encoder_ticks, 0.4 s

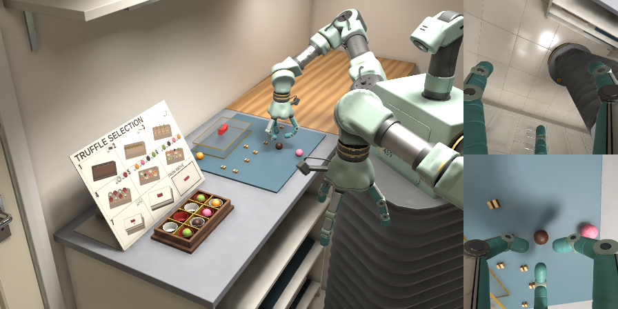R joints 54 123 -89 121 -106 64 78, 132 -582 910, 1 0 -100, 13 99 0, 38, tips 0 -27 133, 23 13 133, -23 13 133. L joints 114 43 -85 112 -111 128 -63, 409 192 1158, 0 0 -100, 0 -100 0, 142, tips 0 82 147, 71 -41 147, -71 -41 147. Torso joints 380. Base. Camera 946 860 1786, -34 -79 -50, -92 40 0
2667,3444,1035,3419,848,2778,2931,38,0,-27,133,23,13,133,-23,13,133,3344,2534,1081,3326,785,3507,1334,142,0,82,147,71,-41,147,-71,-41,147,380,0,0,2048

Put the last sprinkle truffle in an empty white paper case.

2667,3426,1001,3414,831,2745,2922,38,0,-27,133,24,13,133,-23,13,133,3345,2534,1082,3327,785,3507,1335,142,0,82,147,71,-41,147,-71,-41,147,380,0,0,2048
